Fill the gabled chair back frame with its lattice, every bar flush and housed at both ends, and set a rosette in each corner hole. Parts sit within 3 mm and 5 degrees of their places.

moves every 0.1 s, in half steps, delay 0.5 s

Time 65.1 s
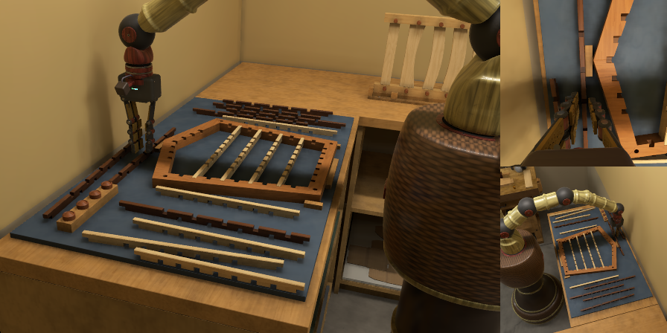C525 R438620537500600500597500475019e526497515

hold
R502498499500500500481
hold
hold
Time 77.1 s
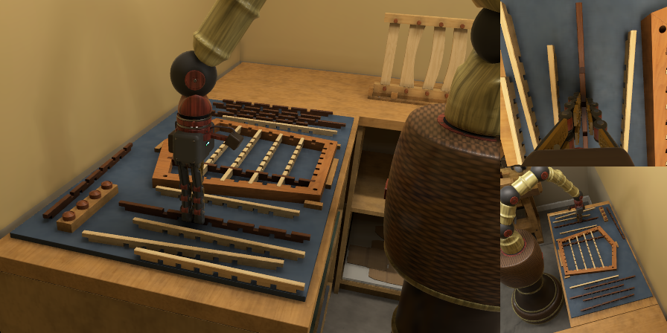C525 R479622463501600500525500597009e544470475

R515448567
R520470603
R524488629
R526494641
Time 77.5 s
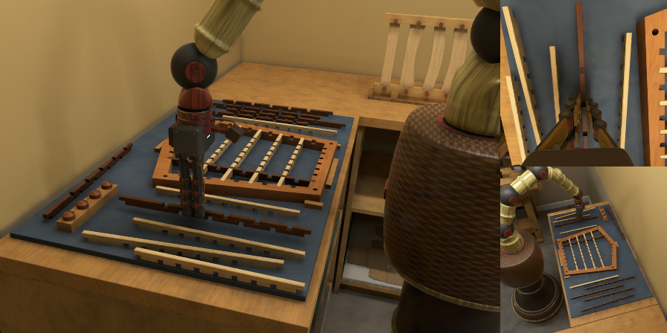C525 R479615464500600500525500597009e547466476

R529498644
R527496645
R530498646
R527498645
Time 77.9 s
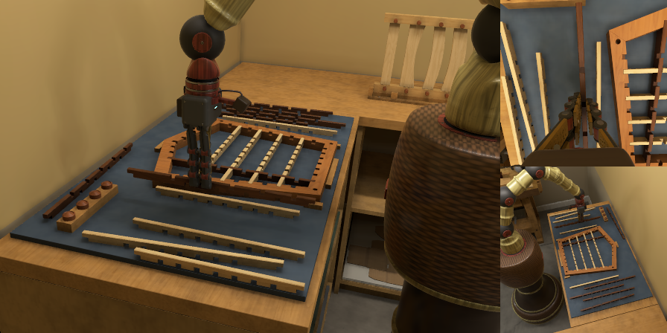C525 R483608482501600499525501597009e552459486

R527500645503502501500
R526506634
R522514615
R517518581
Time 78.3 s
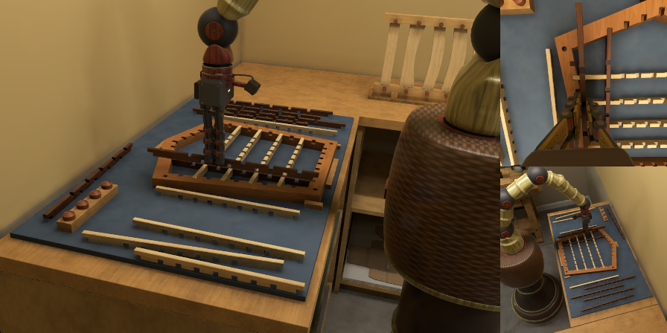C525 R488609511501600498525501597009e554458501

R509518543
R503510516
hold
hold
